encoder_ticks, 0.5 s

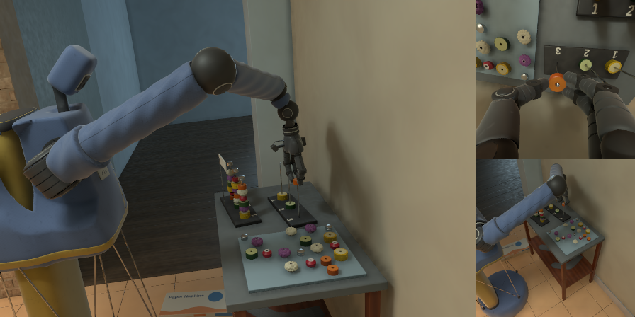R joints 119 13 -119 88 -68 24 66, 849 10 186, 8 0 -100, -14 99 -1, 25, tips 0 -24 176, 15 24 178, -15 24 177. Torso joints 613. Base. Camera 556 -1370 736, 5 95 -31, 99 -8 -9
3400,2198,700,3055,1276,2318,2796,25,0,-24,176,15,24,178,-15,24,177,613,0,0,2048

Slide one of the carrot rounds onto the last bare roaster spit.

3351,2240,679,3192,1379,2055,2890,10,0,-16,174,15,19,177,-15,17,175,613,0,0,2048
